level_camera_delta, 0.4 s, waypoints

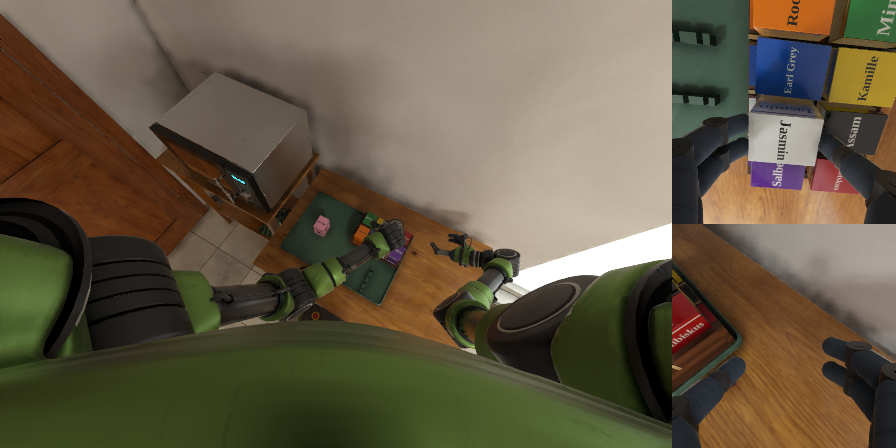R 435 913 326, -24 69 68, 94 0 34, 66, tips 0 -42 145, 12 41 146, -12 41 146. L 204 901 318, 0 100 -1, 51 0 86, 56, tips 0 37 145, 12 -36 146, -12 -36 147. Base. Head 5 66. Camera 1017, 0 91 41, 100 0 0

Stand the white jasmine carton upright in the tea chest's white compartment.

R501500500500499500501t500500500i500500500m500500500 L500508500500500500485t500495499i500502500m500502500 B500500500
